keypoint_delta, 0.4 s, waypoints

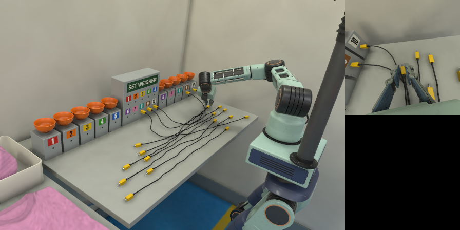R 298 657 1629, 27 71 65, 92 0 -39, 18. Camera 1518, 5 42 90, 99 -11 0

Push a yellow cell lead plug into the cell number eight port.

R500511499500500501500500501
